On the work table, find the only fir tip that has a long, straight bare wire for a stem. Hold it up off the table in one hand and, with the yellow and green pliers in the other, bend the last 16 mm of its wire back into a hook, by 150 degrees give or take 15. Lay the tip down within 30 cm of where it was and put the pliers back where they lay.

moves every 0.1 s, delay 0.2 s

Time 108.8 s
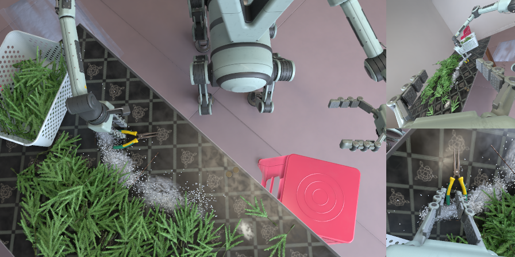C576 R442758316521598497489499401026e417684401 L588690302400507502505541591116e655741365

R510494479496517499500
R509495481496517498500
R507495484495517498500e500500499
R506496486495517498500
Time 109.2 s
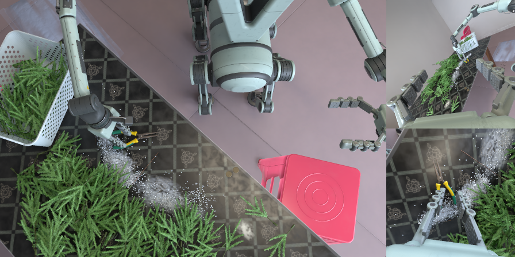C576 R446754307521597487465495406030e420680397 L588690302400507502505541591116e655741365

R506496486495517498500
R506496486496517498500
R506495487496517498500
R505496487496517498500
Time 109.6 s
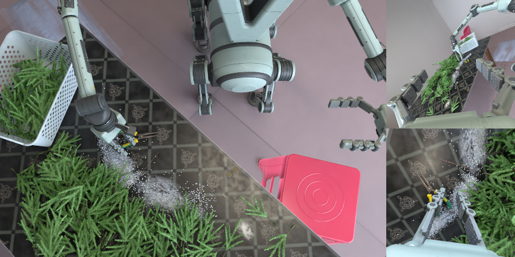C576 R449753300519595475442490419030e420679397 L589690302400507502505541591116e655741365

R505496487496517498500
R505496487496517499500
R505496487496517498500
R505496488495517498500
